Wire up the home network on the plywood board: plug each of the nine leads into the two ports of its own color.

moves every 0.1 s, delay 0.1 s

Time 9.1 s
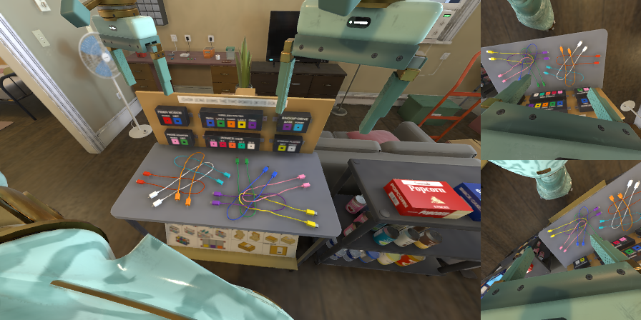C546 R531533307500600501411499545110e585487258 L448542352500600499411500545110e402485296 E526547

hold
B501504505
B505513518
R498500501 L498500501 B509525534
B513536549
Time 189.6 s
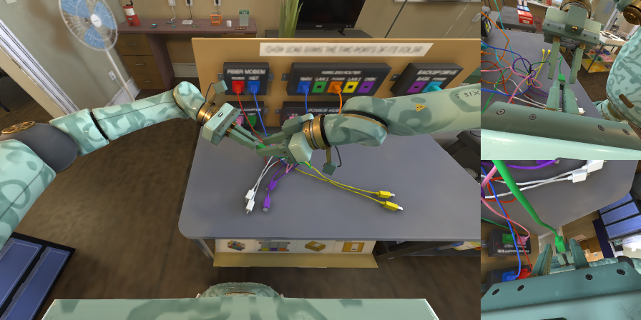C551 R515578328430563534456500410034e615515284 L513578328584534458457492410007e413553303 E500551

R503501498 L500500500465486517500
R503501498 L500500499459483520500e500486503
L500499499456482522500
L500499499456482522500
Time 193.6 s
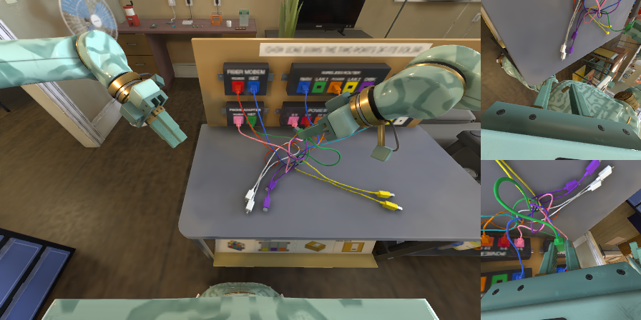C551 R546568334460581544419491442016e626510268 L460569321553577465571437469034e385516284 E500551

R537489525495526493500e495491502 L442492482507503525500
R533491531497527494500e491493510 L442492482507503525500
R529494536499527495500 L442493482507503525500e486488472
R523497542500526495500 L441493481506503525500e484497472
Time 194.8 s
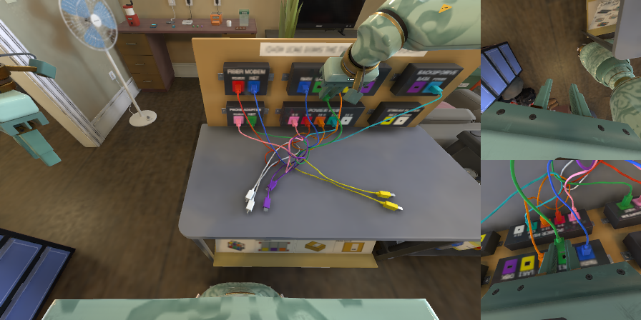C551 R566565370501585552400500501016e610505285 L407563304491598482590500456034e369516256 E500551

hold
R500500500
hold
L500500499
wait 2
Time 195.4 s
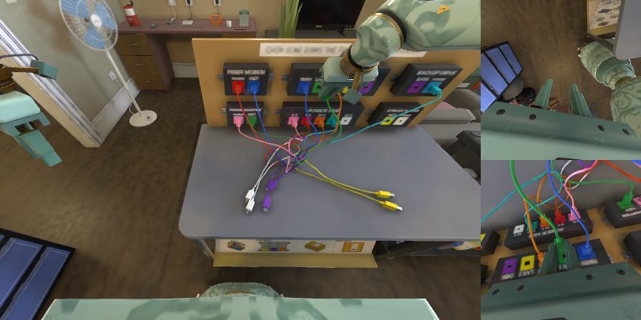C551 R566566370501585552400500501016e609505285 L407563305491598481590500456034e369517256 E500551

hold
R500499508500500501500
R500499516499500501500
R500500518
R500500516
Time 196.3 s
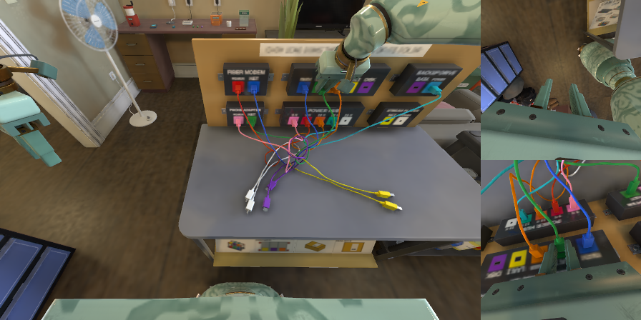C551 R566566381500586551400499501016e603508292 L407563305491598482590500456034e369517257 E500551

R501500517
hold
R501501511
hold
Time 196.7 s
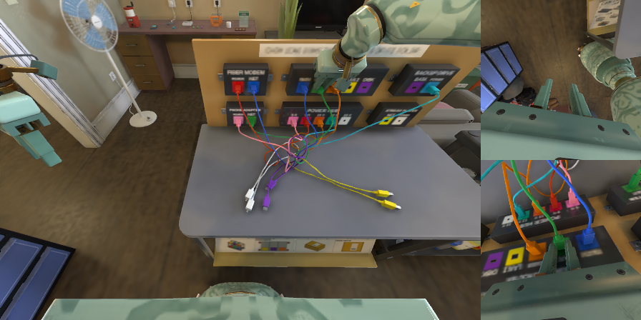C551 R566566383500585552400499501016e602509293 L407563305491598482590500456034e369517258 E500551

R501501510
R501501505501500500500
R501500499499500500500
R500500498
hold
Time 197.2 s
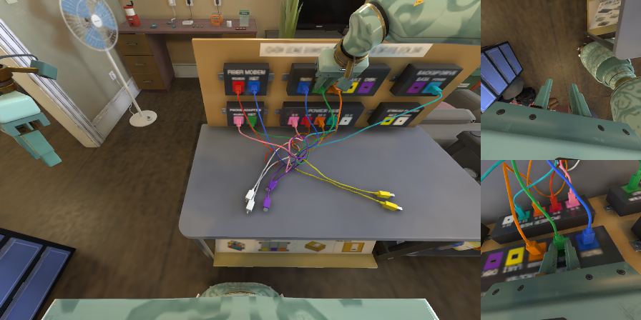C551 R567565382500586552400499502016e603508291 L407563304491598481590500456034e369517256 E500551

hold
hold
R500501499499500500518
hold
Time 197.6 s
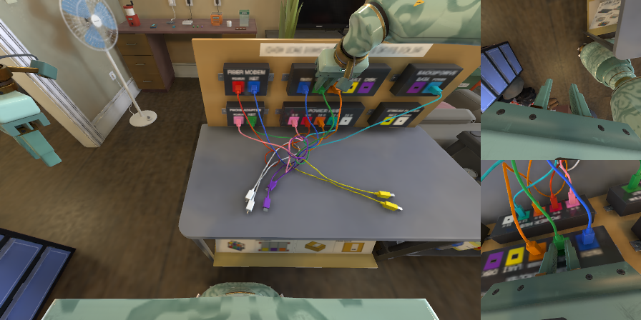C551 R566565382500585552400499502017e603508291 L407563305491598481590500456034e369517256 E500551

hold
R500499499
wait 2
R500495488 L496499495500507499500
R499491475 L493499491501515498500
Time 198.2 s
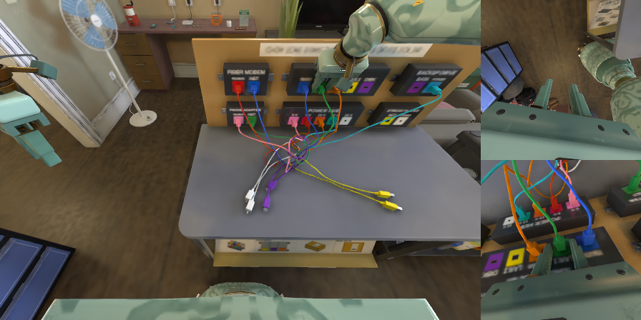C551 R566566381500586551400499502034e604507290 L407563304491598482589500455034e368517255 E500551

R496487461500502502500 L493499489502523496500
R494486453498507505500 L493500489503529495500e493515484
R492490452494517510500 L493500490503535495500e493518484
R490494457490526515500 L492500490503537496500e494519484
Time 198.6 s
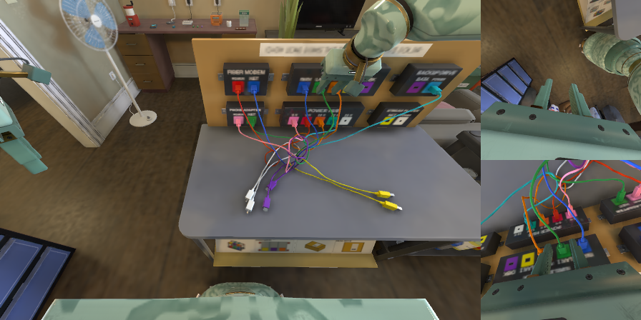C551 R565561367499586551400495506034e610503283 L404563301491599487571497430034e366521250 E500551

R488497462488531517500 L492500490503539497500e494519484
R488499465487533517500 L492500490503539498500
R487500467487534515500 L492500490503538499500
R486503468487535514500 L493499490503539500500
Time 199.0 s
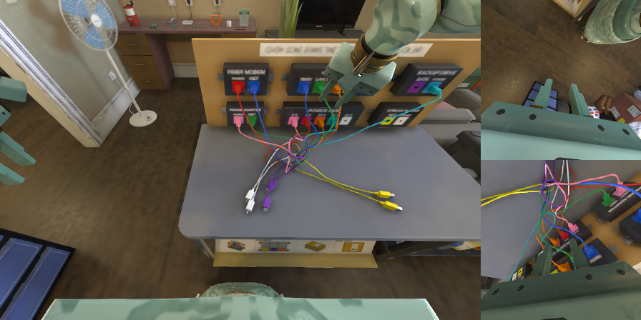C551 R559560348496593536420476555034e613501279 L400563296492600498514499401034e363531241 E500551

R485504470487535512500 L493499490502539501500
R485506471487535511500 L493500490502538501500
R483507471487535510500e495499504 L492500490503539502500
R482508471486536508500e497497502 L492500490503539503500e500511478
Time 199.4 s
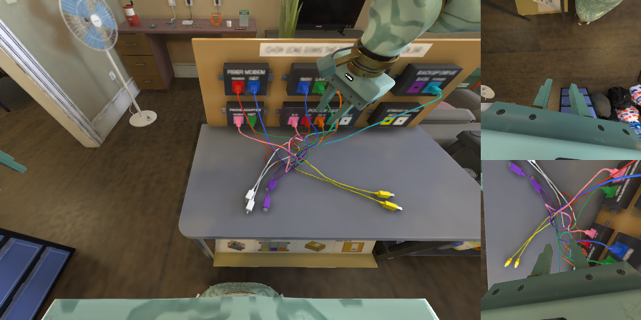C551 R553561337494597522458478588034e613501279 L397563292492600506464503407034e362537235 E500551

R481509472486536506500e494502507 L492500490503539505500e502504474
R482510475486535505500e494505509 L493500490503536505500e502501473
R486509480489529503500 L494499492503527504500e502500478
R489506485492521502500e497501504 L495499493502518503500e502495480
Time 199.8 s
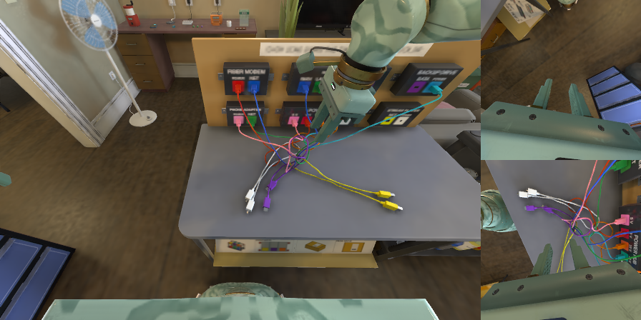C551 R545565325491599506511495599034e610501282 L394562288493599515419503442034e363540224 E500551

R490506487493518501500e496504506 L495500493501514503500e503485478
R490506487492518501500e496505507 L496500494501512503500e506474474
R486509484490524500500e493505509 L494500491501508502500e509469469
R482512480487531499500e491506511 L491499488500504500500e512470468
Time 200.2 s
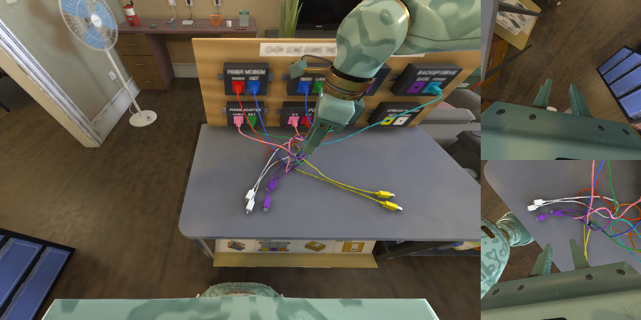C551 R541568319489599496541508591034e609503285 L391563285493598519407500463034e365534214 E500551

R479515477485536498500e489508513 L492499491e510479478
R479515478485536496500 L497499496500500500500
R479516480484535495500
R479516481484535494500 L500500500
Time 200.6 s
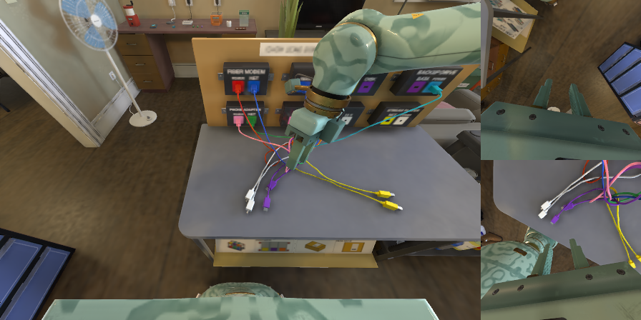C551 R532574310487597482580522557034e604506290 L389562282493598520406500466034e368525205 E500551

R478518481484535492500
R478518481484534490500
R477520482484533489500
R475523482484532489500
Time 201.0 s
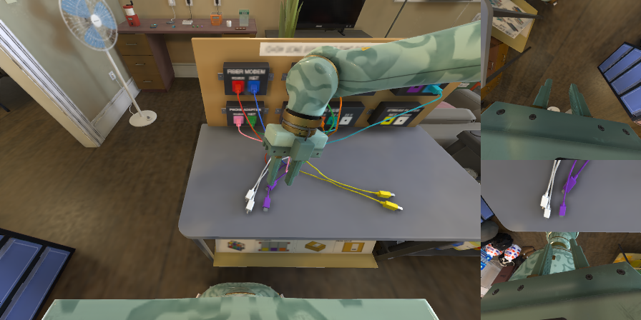C551 R522582302484593466598519504034e597512297 L389562282493598520406500466034e368525205 E500551

R470531484487525490500e473519517
R468538488492516493500
R476537502496508496500
R489529518499503499500
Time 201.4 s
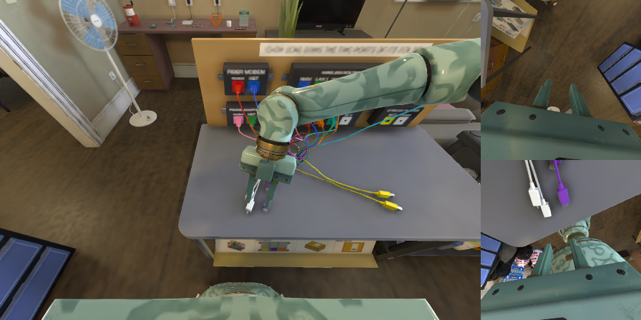C551 R508598295482587454593500464034e582524306 L389563282493598520406500466034e368525205 E500551

R498519521
R502511517
R502505509
R501502504
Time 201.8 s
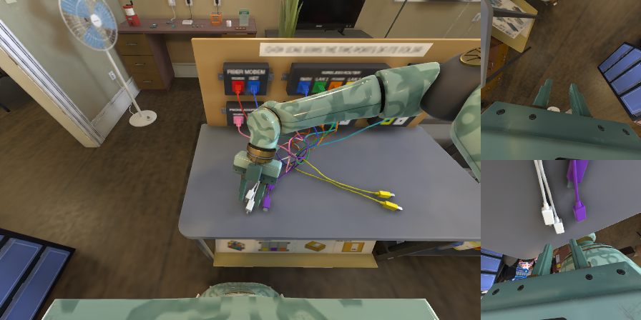C551 R507605302482587454593500463034e580527307 L389562282493598520406500466034e368525205 E500551

hold
hold
hold
R500509501500501500500
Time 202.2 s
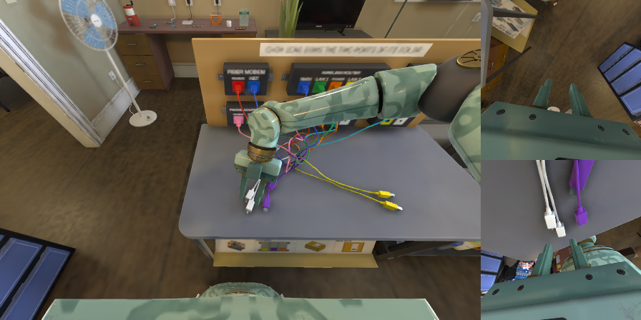C551 R507606303482587454593500463034e580528307 L389562282493598520406500466034e368525205 E500551

R500519501500502500500
R500522500
R500517500
R500511500
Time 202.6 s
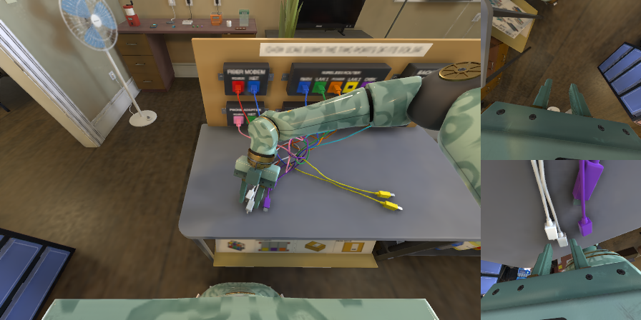C551 R507613304481587454592500462034e579532308 L389562282493598520406500466034e368525205 E500551

R500505500
hold
hold
hold
R500499500500500500466
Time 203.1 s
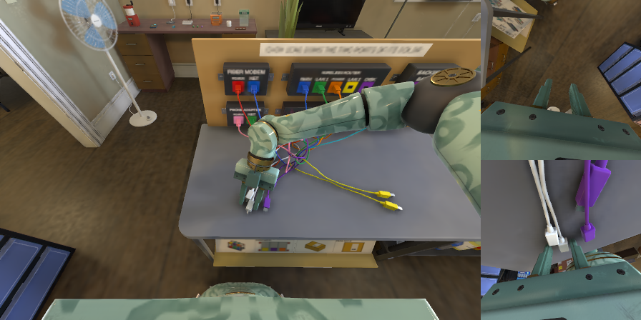C551 R507615304481587454592500462034e578534308 L389562282493598520406500466034e368525205 E500551

hold
R500500499
hold
hold
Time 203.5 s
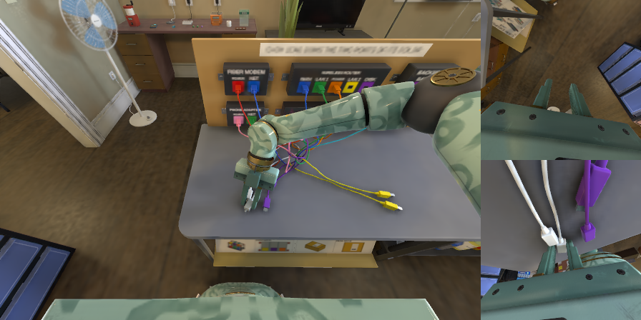C551 R507615304481587454592500462022e578534308 L389562282493598520406500466034e368525205 E500551

hold
hold
hold
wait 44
R503497499500501501509
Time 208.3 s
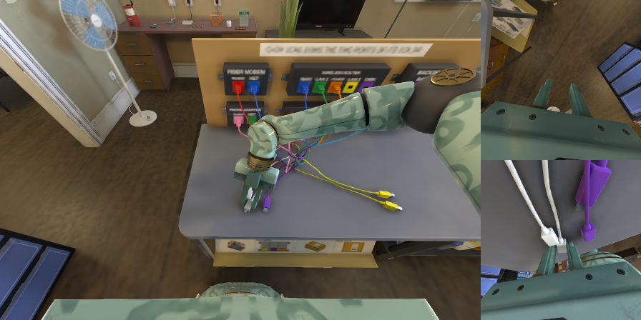C551 R507615304481587454592500461022e578534308 L389562282493598520406500466034e368525205 E500551

R505496498500502501500
R504498499
R501502499
R500503500
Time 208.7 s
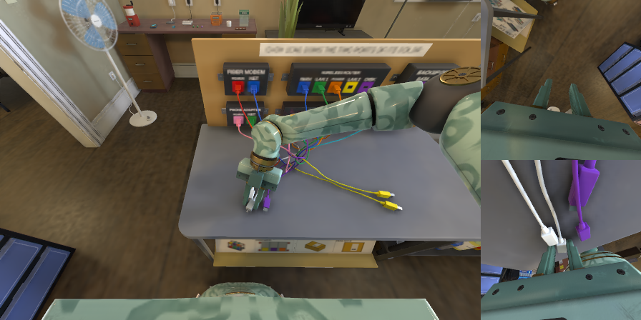C551 R508615304479587455592501460022e581533307 L389562282493598520406500466034e368525205 E500551

R500503500
hold
hold
R500500500500500499509
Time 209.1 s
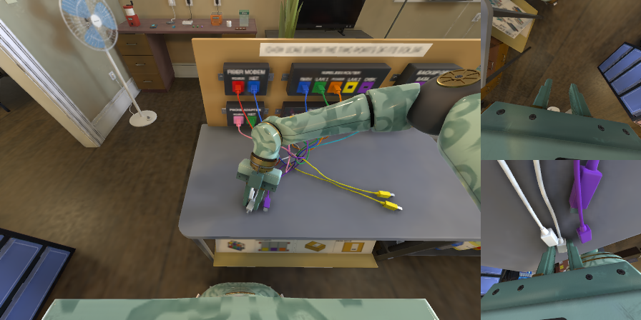C551 R508616304479587455592501460023e580534307 L389562282493598520406500466034e368525205 E500551

hold
hold
hold
hold
R500500499500500500490
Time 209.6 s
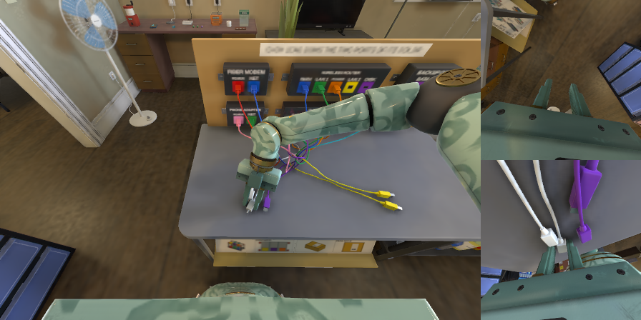C551 R508616304480587455592500460023e580534307 L389562282493598520406500466034e368525205 E500551

hold
hold
hold
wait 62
R501499500500500500510
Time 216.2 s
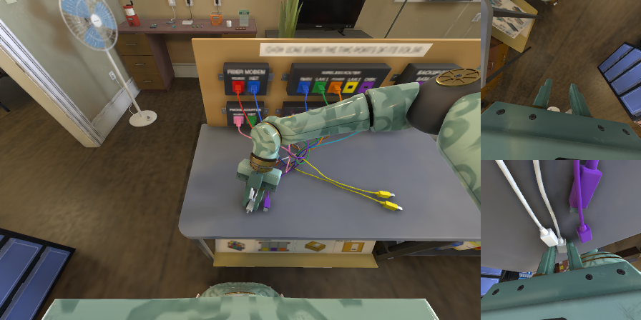C551 R508616303480587455592500460022e580534307 L389562282493598520406500466034e368525205 E500551

R501499500500500500505
R500500499
R498500495500503500500
R497499491500505500500
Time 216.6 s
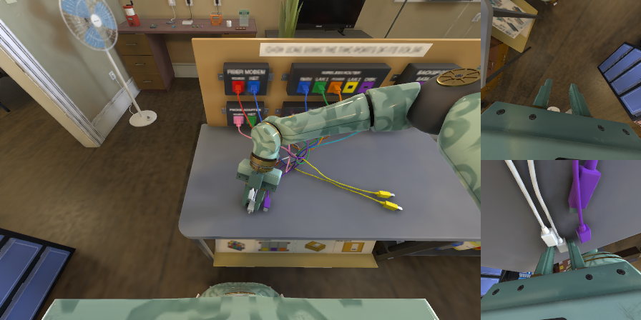C551 R508616303480587455591500459027e580534307 L389562282493598520406500466034e368525205 E500551

R500499492500505500500
R503499495500503500500
R504500500
R504500505
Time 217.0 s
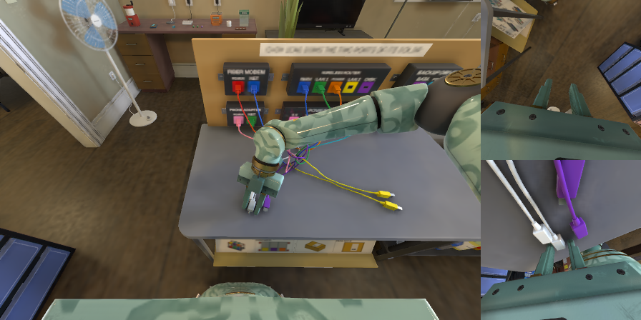C551 R509615300477587456589500454027e583534307 L389562282493598520406500466034e368525205 E500551

R503500506
R502500504
R501500502
hold
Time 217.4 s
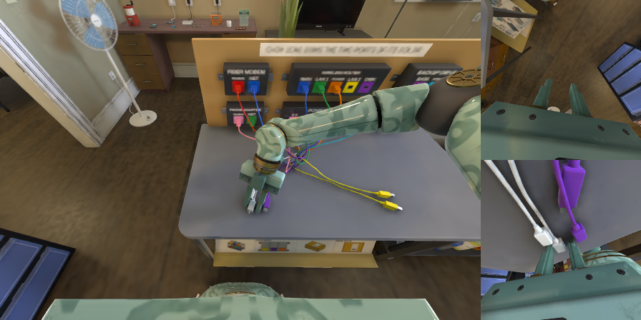C551 R510616303477587456589500454027e583534307 L389562282493598520406500466034e368525205 E500551

hold
hold
R500500500500501500473
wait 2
R500499499
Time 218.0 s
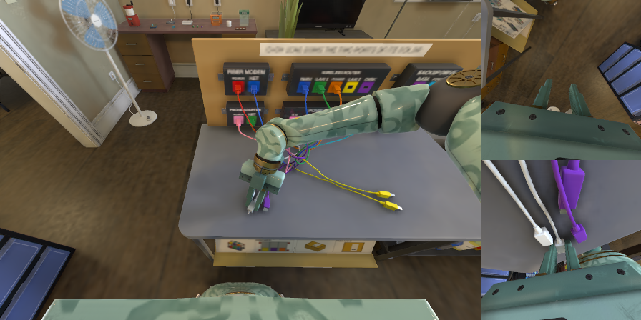C551 R510616303477587456588500453016e583534307 L389562282493598520406500466034e368525205 E500551

hold
hold
R492492500
R483482501
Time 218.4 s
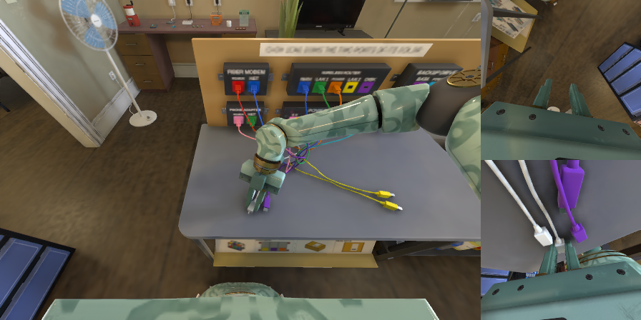C551 R510616303477587456588500453016e583534307 L389562282493598520406500466034e368525205 E500551

R481467502
R488456505501499501500
R506451509503495502500
R524453514506489504500
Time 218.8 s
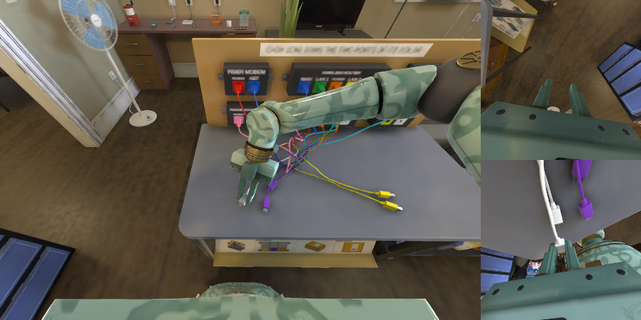C551 R503602304477587457589501454016e580527307 L389563282493598520406500466034e368525205 E500551

R534463516510480508500
R536474516514473510500
R536481516516469510500
R535486516517467509500
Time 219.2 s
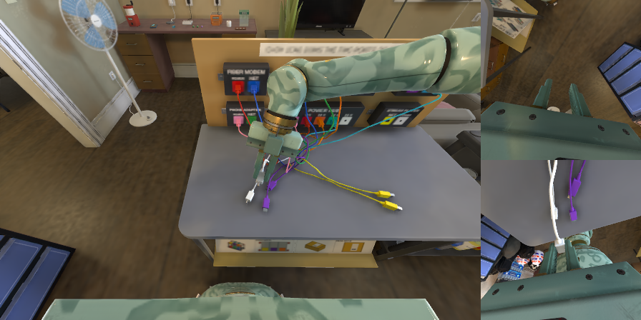C551 R516586310478591464597516481016e591516301 L389562282493598520406500466034e368525205 E500551

R535489515517467507500
R535490515516467506500e522489483
R536491516516466505500e522488481
R536492516516465504500e522492481
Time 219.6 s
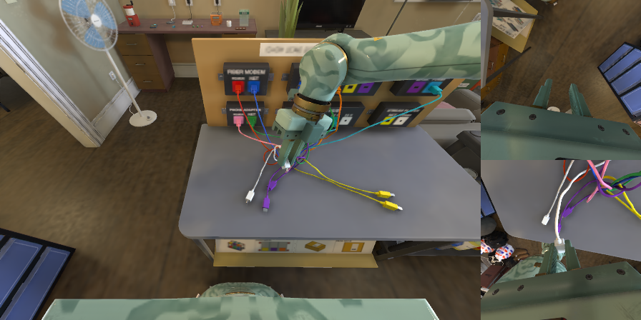C551 R531580317482596478591525534016e602511294 L389562282493598520406500466034e368525205 E500551

R535493516516465503500
R535493517516465501500
R536495517515465499500
R536495518515464498500
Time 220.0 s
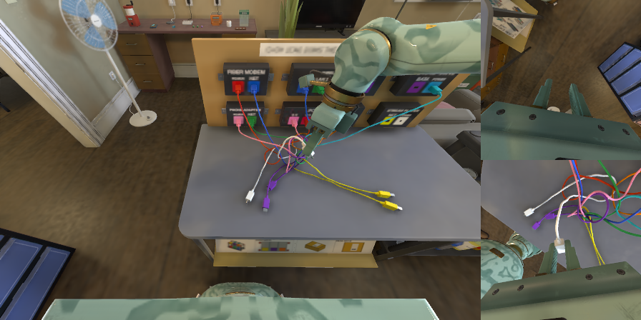C551 R547577324485599493559514579016e612509285 L389562282493598520406500466034e368525205 E500551

R535496517514465497500
R535496517514465496500
R536497518514464495500
R535498519514464493500
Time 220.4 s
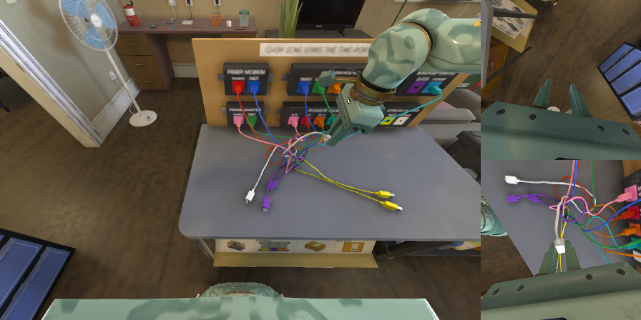C551 R564575333490599510504490599016e621511275 L389563282493598520406500466034e368525205 E500551

R534499519513465491500
R535500520513465490500
R534501520512466489500
R534502521512465488500e512515488
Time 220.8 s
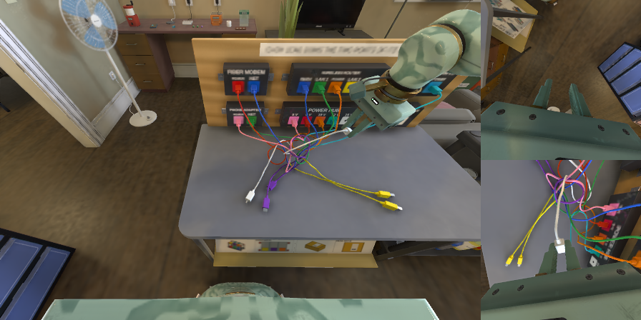C551 R580575342494597525451475584016e626513269 L389563282493598520406500466034e368525205 E500551

R532504522512466487500e510518492
R532506523512467485500
R530509525512467483500
R527514527511468483500
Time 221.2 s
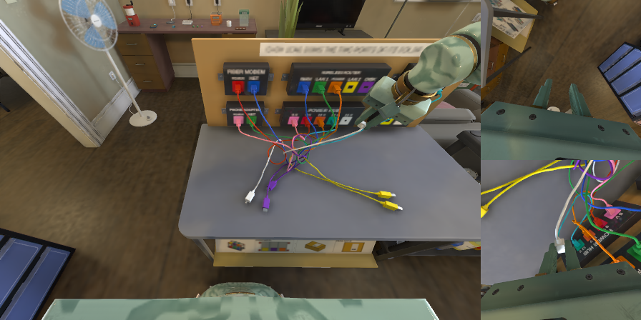C551 R592577350497593537417477550016e629518266 L389562282493598520406500466034e368525205 E500551

R524524531510471483500
R520532532508476485500
R512535527505485491500
R505534519503494496500
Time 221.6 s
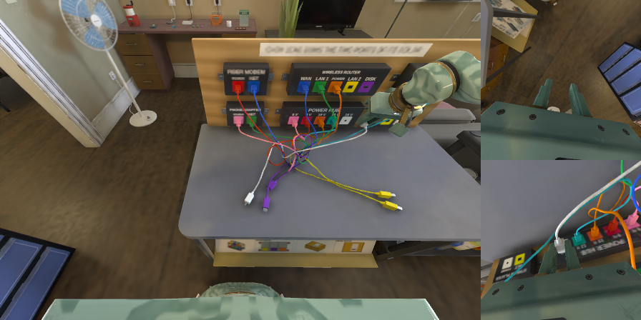C551 R603587363500587549400496508016e628523270 L389562282493598520406500466034e368525205 E500551

R501527512
R499518506
R499509503
R499504501
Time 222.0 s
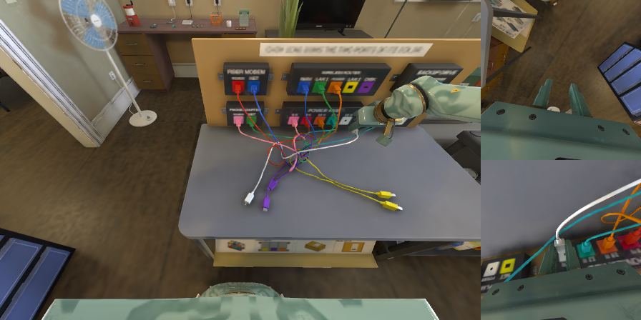C551 R605598369501586551400500502016e626528276 L389562282493598520406500466034e368525205 E500551

R500502500
hold
hold
hold
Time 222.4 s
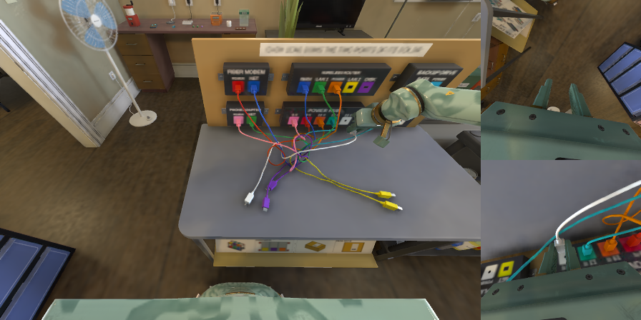C551 R605600370501586551400500503016e625528276 L389562282493598520406500466034e368525205 E500551

hold
R500500509499499500500
R500501517498498500500
R500501519
R501500516
